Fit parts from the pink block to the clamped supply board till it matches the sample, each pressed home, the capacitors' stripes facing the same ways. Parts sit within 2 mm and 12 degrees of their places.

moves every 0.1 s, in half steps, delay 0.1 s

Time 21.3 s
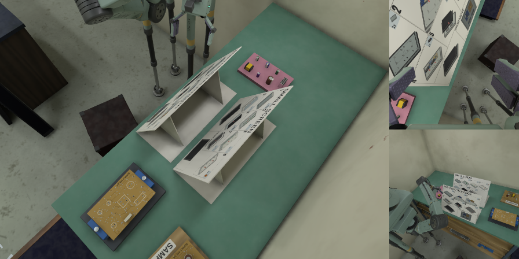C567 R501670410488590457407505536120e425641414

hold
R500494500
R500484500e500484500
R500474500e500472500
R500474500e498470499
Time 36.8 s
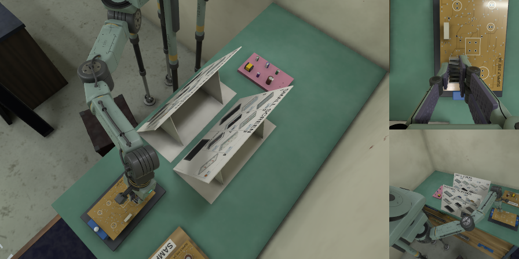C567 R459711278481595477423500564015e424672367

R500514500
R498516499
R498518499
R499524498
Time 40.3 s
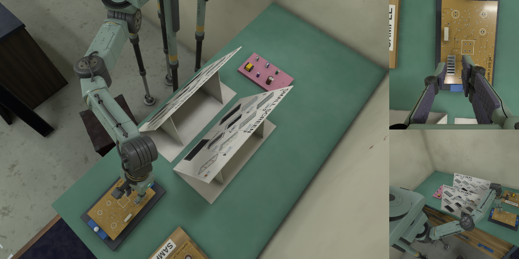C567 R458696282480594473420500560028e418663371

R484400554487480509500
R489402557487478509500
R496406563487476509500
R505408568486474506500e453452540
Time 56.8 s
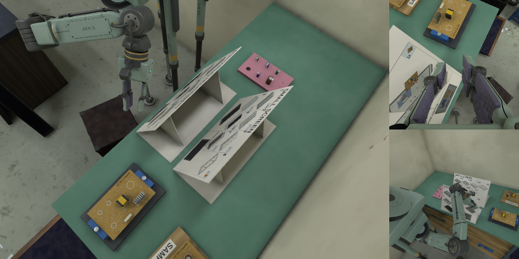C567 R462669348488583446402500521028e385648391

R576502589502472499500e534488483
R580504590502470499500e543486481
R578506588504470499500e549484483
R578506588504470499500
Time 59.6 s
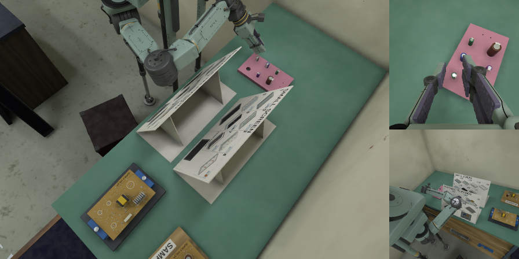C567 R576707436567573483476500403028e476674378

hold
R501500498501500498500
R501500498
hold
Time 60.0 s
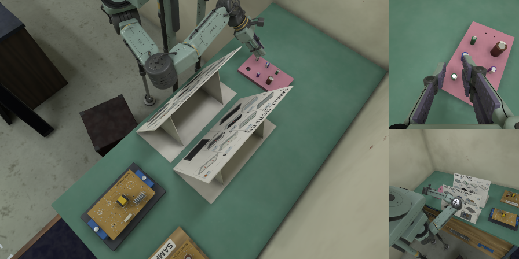C567 R576709435568572483477500403028e476675377

R500504500
R498520499
R498538499
R498546499
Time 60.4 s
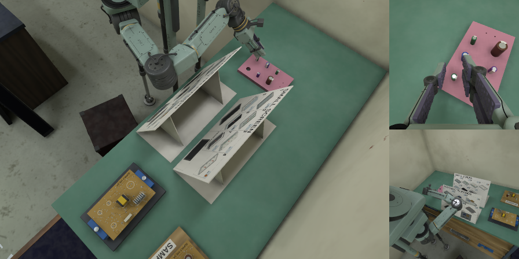C567 R576712435568572483476500403028e476677377

R500544500
R499526502
hold
R500500500
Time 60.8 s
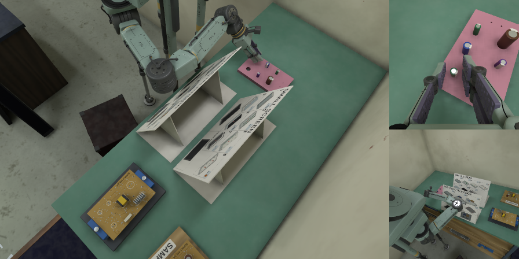C567 R576720435568572483476500403028e476680377

R500500500499500502472
hold
R500498500500500500500
hold
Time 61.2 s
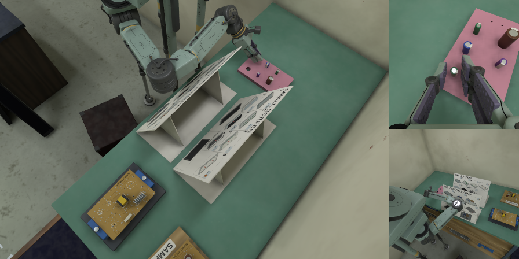C567 R576720435567572483476499403017e476680377

hold
hold
hold
hold
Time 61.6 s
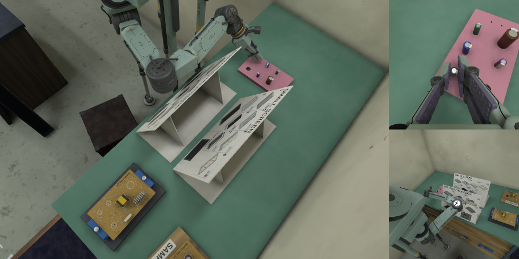C567 R576719435567572483476500403012e476680377

hold
hold
R500478500
R499452498
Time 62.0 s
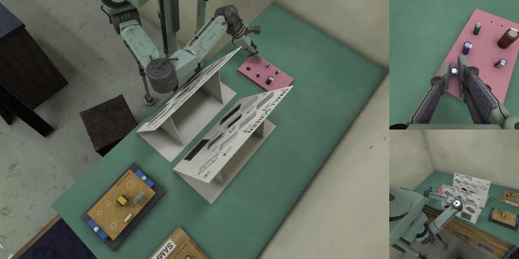C567 R576719435567572483476500403012e476679377

R498426487500504500500
R495406476500508500500
R493398467500510500500
R491394460500512500500e478444504
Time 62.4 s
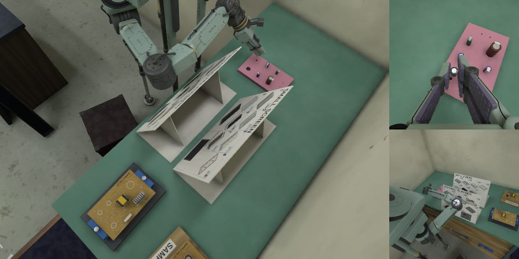C567 R575702432567572481473500404012e474670377

R488398455500514500500e476444505
R485398452500514500500
R482402447500516500500
R478408441500518500500
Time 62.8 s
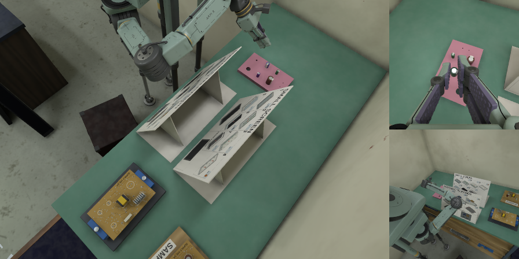C567 R572681422565572475464500407012e468660378

R471414437498518499500
R464418431498518499500
R459426427500520500500
R454432422500520500500
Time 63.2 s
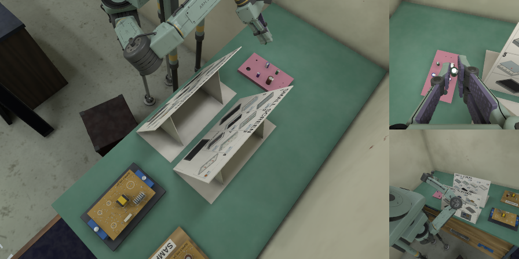C567 R566662408561572467452500412012e461653378

R451440419500522500500e451472498
R447448418500522500500
R442454414499522502500
R438464413499520502500
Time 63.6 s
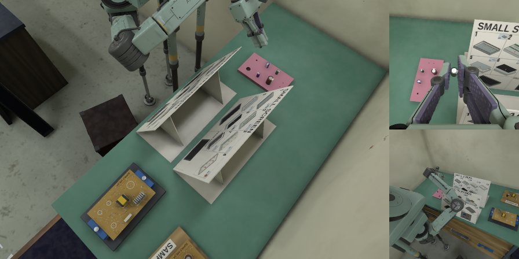C567 R555650391555572458439501421012e450649377

R435470410499522502500
R432476411500522500500
R434482414500522500500
R432488413499522502500e445500496
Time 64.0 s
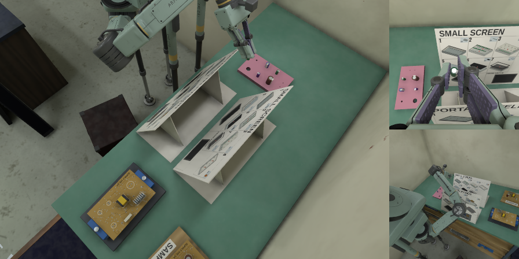C567 R541644372548573451428500431012e439649375

R428492410499522502500e442502498
R428496412499520502500e445506496
R426500412500520500500
R425504413502520501500
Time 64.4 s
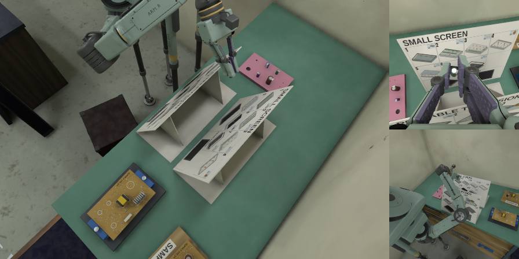C567 R526642354539573444418500442012e427650374

R427508414501520502500
R427508416499522502500
R426512418500520500500
R424514417500520500500e455512504
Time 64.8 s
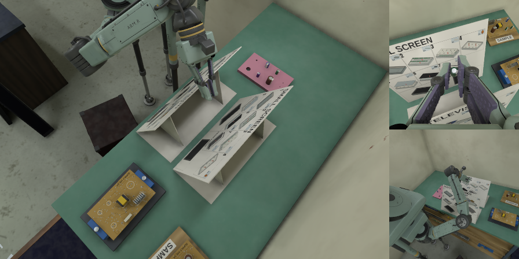C567 R510644336530574440410500455012e418654374

R424518419500520500500
R425520422499520502500
R424524424500520500500
R421528422500520500500
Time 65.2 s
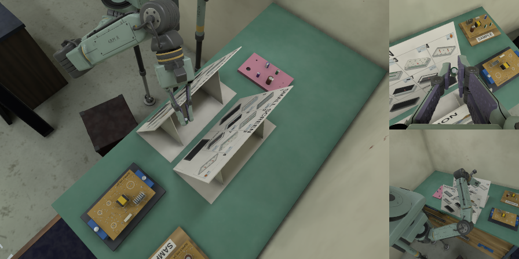C567 R494648318521574436405500468012e410657374

R420532424500520500500
R423536429499520502500e465520504
R422542431498520501500e463522506
R423546436498518499500e463526504
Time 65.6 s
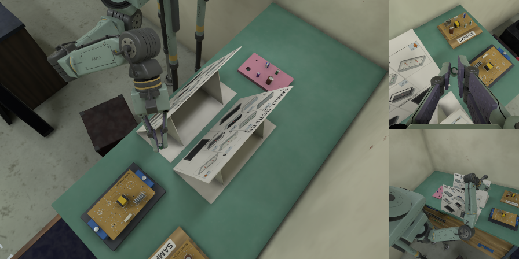C567 R477655302511574434401499483012e402662375

R422552440500518500500
R423556442500518500500
R422564446498518499500
R425568451498516501500
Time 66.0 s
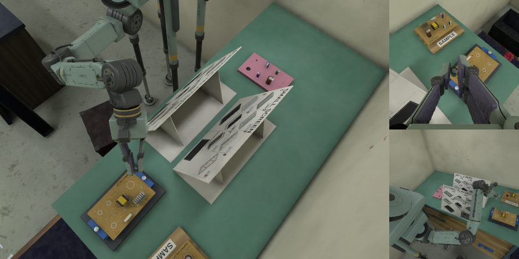C567 R460667289503574433400500496012e395670376

R428570456498516501500
R426572455498516499500
R428572456498516499500
R429570456498514501500
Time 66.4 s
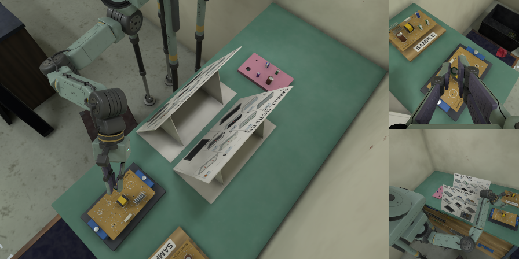C567 R444682280495573432400500508012e389679377

R431570459498514501500
R438568463498514499500e483532508
R450558471498512499500e488524505
R463550479500508500500e493522502
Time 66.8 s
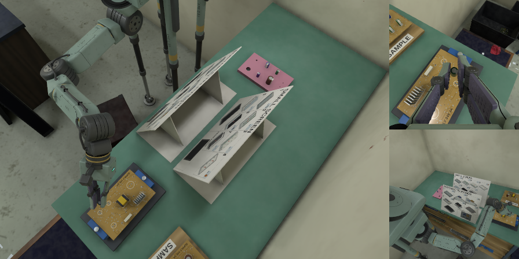C567 R430697271487573432402500518012e385686378

R477542485499504502500e491522502
R484544491499504502500e491524504
R491544495e494524505
R496540499e494524505
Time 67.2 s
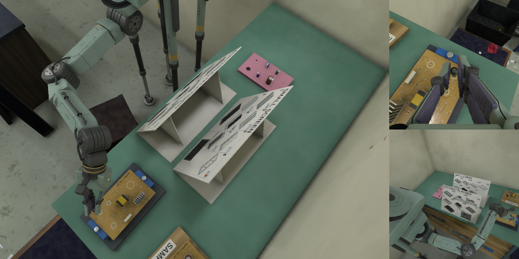C567 R426706268484572432402499522012e384691379

R500524500e494512505
hold
hold
hold
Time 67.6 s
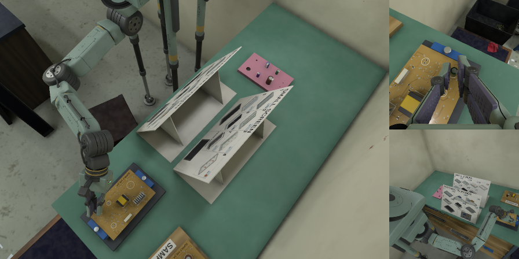C567 R425711268484572432402499522012e384692379

hold
hold
R502502499
R503506497500498500500
R503510497
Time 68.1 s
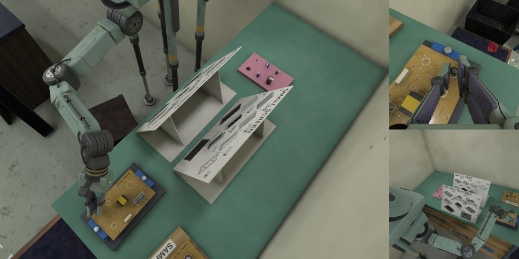C567 R426711268485572432402499521012e384693379

R500512500
R500514500
R500520500
R499528498
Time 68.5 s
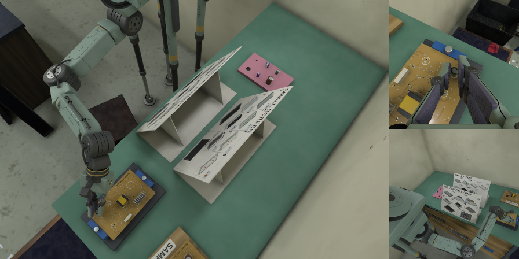C567 R426712268485571432402499521012e384694379

R499534498
R499534498
hold
hold
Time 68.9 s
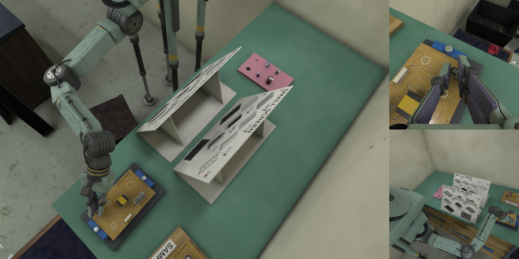C567 R426713268485570430402499521012e383695380

R499536496
R497538495
R497538495
hold
hold
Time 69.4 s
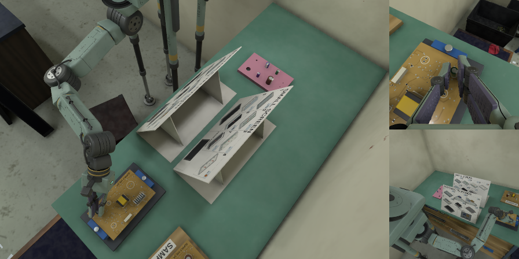C567 R426714268485570430402499521012e383695380

R499522498
R501510498
R500504500
R500498500
hold
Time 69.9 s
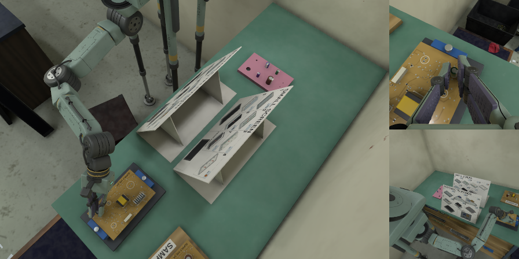C567 R426714268485572432402499521012e384695379

hold
R500498500500500500511
R500500500
hold
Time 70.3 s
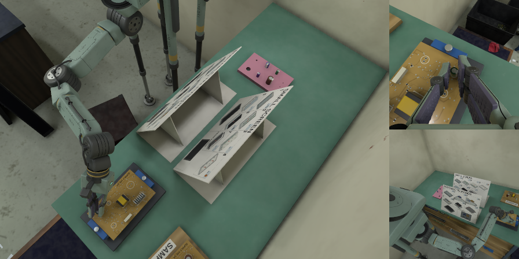C567 R426713268485572432402499521018e384694379

hold
hold
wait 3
R499480502
R500454506
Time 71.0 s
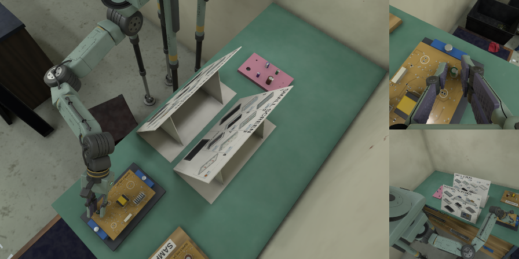C567 R426713268485572432402499521023e384694379

R501432525500498500500
R503422547500494500508
R501430567500492500500
R500442577500490500500
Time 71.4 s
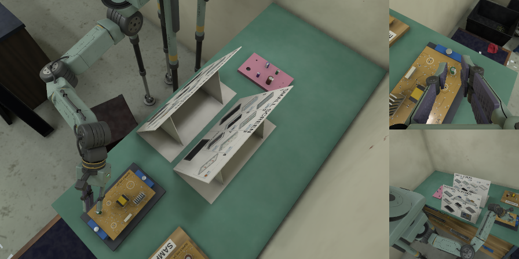C567 R426699275487572432402499518026e379688382

R501460569502492501500
R502472551502494501500
R501486525
hold
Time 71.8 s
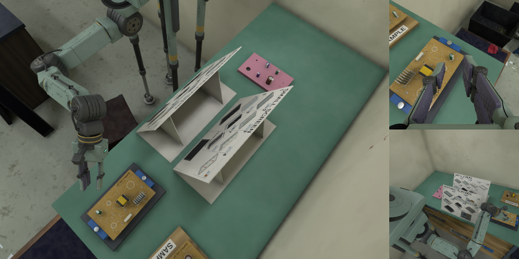C567 R427691288490572431401499513031e374686387

hold
hold
B499499500
B493496500
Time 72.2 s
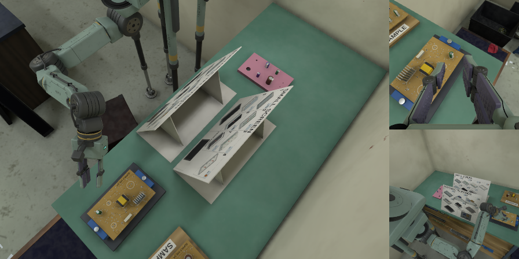C567 R426691288490572431401499513031e374686387

B481489500
B468481500
B457475500
R501496504 B451472500
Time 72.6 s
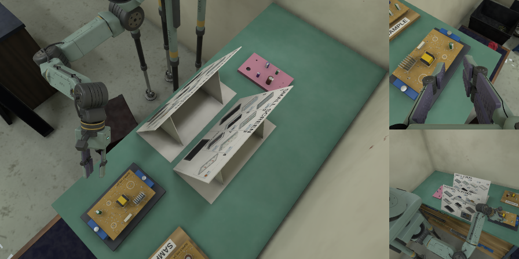C567 R428691301490572431401499513031e375686400

B448470500
B451470499
B458474499
B468481500
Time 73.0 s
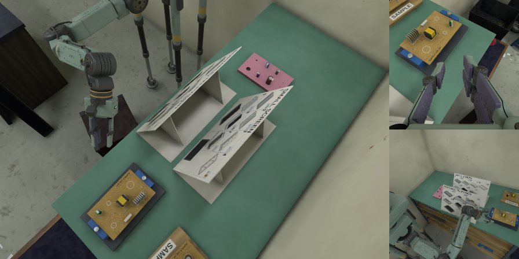C567 R430690326490572431401499513031e377686424

B480489500
hold
hold
hold
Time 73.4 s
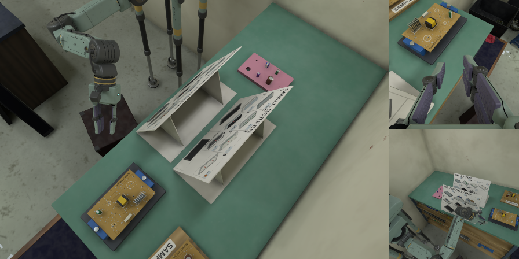C567 R431691331490572431401499513031e378686430

hold
hold
hold
hold
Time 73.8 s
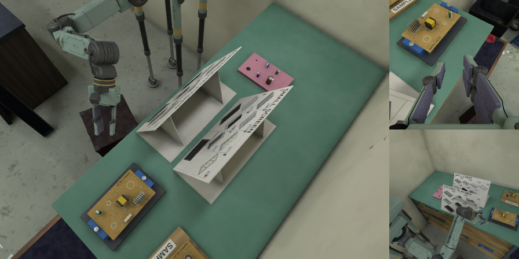C567 R431691331490572431401499513031e378686430

R517496513500498500500
R535492529
R559486548500494500500
R572482561500492500500
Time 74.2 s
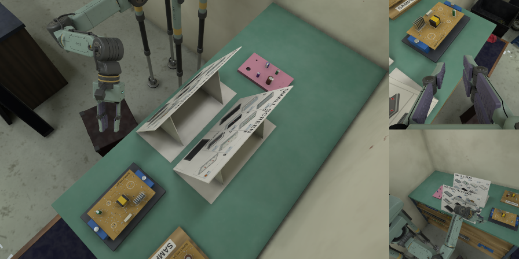C567 R437689337492572431401499511031e379685429

R582480570498492499500
R584480570500492500500
R584480570500492500500
R587480573500490500500e524456488
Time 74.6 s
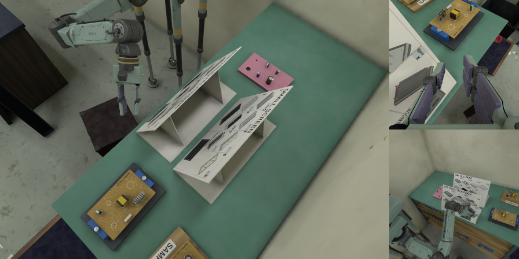C567 R455685352496571430400499505031e383682426

R583482572500490500500e520442495
R583482572500490500500e523430498
R585482573500488500500e528434498
R584482575502486499500e536448492
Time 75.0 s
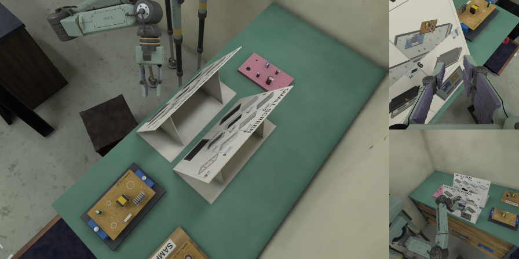C567 R473681367501570429400499497031e388669426

R583484574502486499500
R581484574500486500500
R584484577500482500500
R582486576500482500500
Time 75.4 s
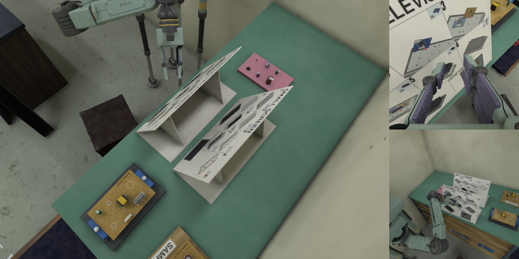C567 R490678383509571430401499486031e398662422

R581488578501480498500
R580490577501478498500
R579492579502476501500
R578492581502474501500e559478490
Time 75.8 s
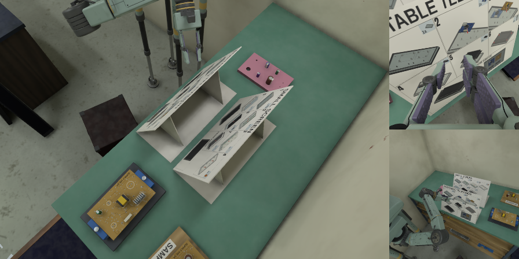C567 R507675400520571432404499471031e411658418

R576496583502470501500e552482492
R572500583501466498500
R574506582502462499500
R578510575502460501500
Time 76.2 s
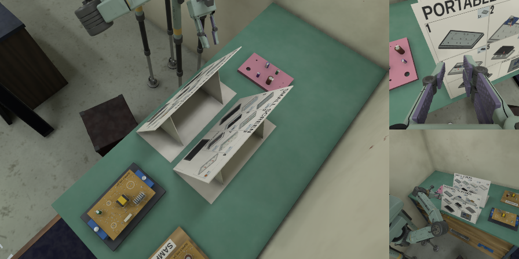C567 R523675417535571439414499449031e423656416

R583516564502460501500e561524482
R586524556502462501500e566536480
R595534544502462501500e566538482
R599538533502462501500
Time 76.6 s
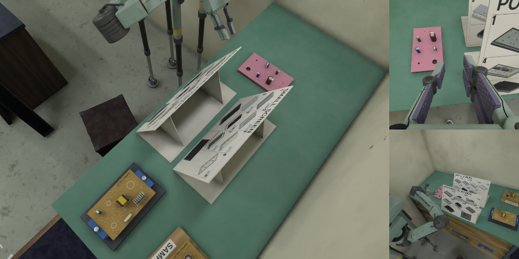C567 R541680429550572452431499428031e437661413

R601544517502464501500
R599550502502468501500
R596554491502470501500
R596556484502472501500
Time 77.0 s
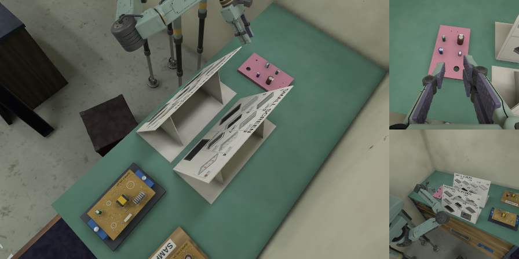C567 R562690431559574466451499413031e449670411

R594556479500474500500
R590556478500476500500
R576552481500480500500
R559544484501484498500
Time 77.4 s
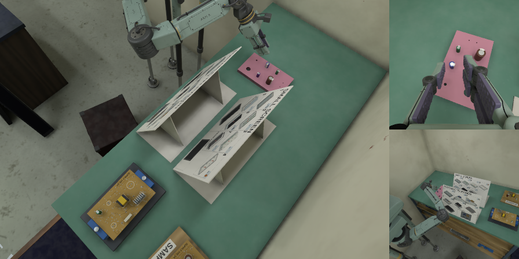C567 R581702428563575477467500406031e460679412

R539542488501490498500e516522503
R521540494
R507526496500498500500
hold
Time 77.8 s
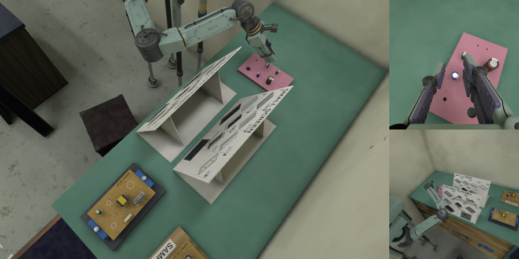C567 R587709427564574481472500404031e463683412

hold
R499500498
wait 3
R499500498
hold
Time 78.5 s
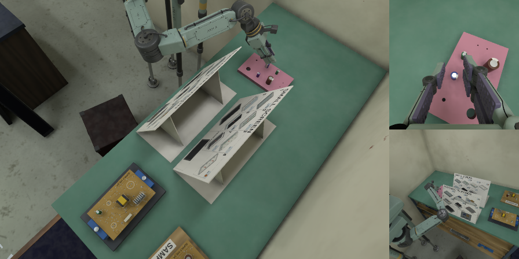C567 R587709426564574481472500404031e463683412

hold
hold
R500520500
R499540502
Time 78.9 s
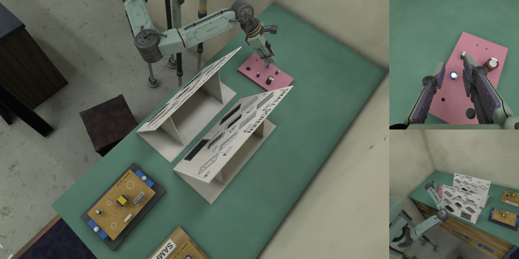C567 R587710426564574481472500404031e463684412

R499550502
R499544502
R500526500
hold
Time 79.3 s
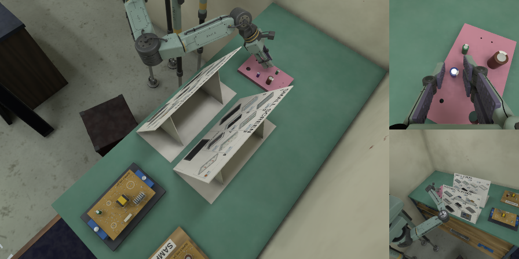C567 R586719426564575481472500404031e462689412

hold
R500500500500500500469
hold
R500500500
